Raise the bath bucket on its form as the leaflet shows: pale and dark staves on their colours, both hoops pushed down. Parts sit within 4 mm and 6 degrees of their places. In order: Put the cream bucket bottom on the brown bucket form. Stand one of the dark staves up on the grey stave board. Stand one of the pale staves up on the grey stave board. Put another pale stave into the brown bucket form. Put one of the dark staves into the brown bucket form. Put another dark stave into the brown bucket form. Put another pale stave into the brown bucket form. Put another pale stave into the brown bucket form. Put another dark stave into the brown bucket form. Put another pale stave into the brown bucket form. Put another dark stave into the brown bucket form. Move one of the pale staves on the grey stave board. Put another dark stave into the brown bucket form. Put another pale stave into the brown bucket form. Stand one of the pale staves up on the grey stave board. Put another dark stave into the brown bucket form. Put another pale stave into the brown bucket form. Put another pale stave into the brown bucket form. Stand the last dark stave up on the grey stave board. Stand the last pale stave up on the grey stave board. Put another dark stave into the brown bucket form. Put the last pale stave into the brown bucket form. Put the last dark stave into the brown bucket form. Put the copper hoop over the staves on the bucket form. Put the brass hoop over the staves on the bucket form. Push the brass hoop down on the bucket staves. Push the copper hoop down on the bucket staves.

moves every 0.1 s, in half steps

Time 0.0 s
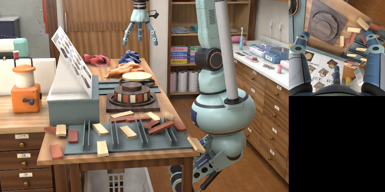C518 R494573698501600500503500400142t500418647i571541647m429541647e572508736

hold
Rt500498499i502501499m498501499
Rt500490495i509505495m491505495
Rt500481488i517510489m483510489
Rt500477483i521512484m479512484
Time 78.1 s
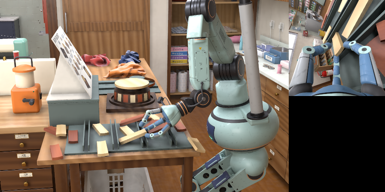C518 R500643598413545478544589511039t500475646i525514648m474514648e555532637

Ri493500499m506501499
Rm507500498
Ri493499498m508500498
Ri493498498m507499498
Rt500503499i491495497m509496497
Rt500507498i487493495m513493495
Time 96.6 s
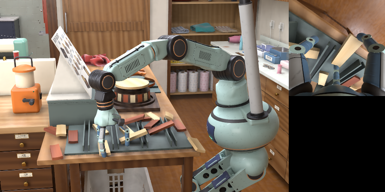C518 R468651578510599502402510483115t500439649i559529648m438533648e526568631

hold
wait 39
R500494502
R501486504
R498470513
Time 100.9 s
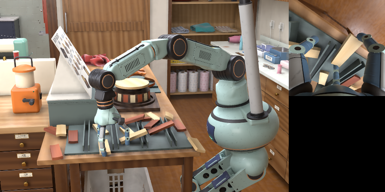C518 R468650578510599502402511483115t500439649i560529648m438531648e526567632

R496460523
R494458540
R492466553
R491472559502506500500
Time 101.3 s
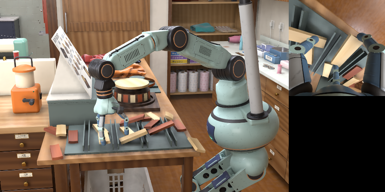C518 R467642586510599501402510483115t500439649i560529648m438531648e527559637

R494476554504516501500
R497480535508536500500
R498482513510554500500
R498484500512562500500
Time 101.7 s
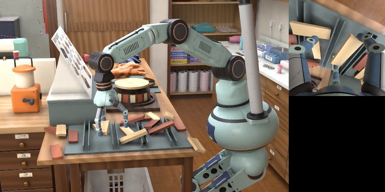C518 R466637594511599504401510508115t500439649i560529648m438531648e528554641

R498484498514564499500
R496486499514566497500
R496494499511566496500
R498506500511564494500
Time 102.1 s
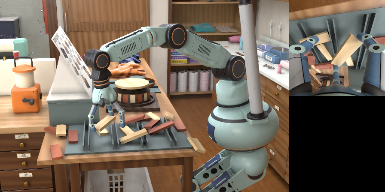C518 R465634594516598507421509560115t500439649i560529648m439531648e525561639

R498516500511566494500
R498520500511566492500
R498520500508564490500
R498522500506564489500
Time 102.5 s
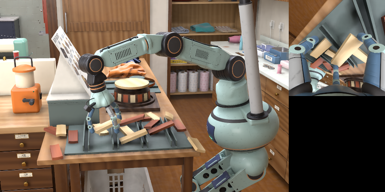C518 R465638594524597505454507588115t500439649i560529648m439531648e522567638

R498522500506562489500
R498520502505546493500
R498518500501528496500
R500512500500514498500
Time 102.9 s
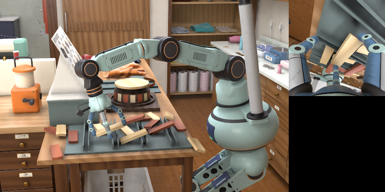C518 R465642593531595499487506599115t500439649i560529648m439531648e519571640

R500510500
hold
hold
hold
R498502502
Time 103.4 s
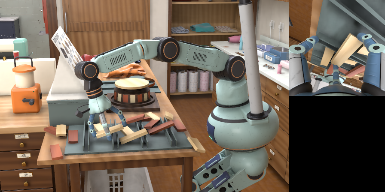C518 R465644593531595498489506599115t500439649i560529648m439531648e519572640

R499504504
R499508506
R499508506
R499508504
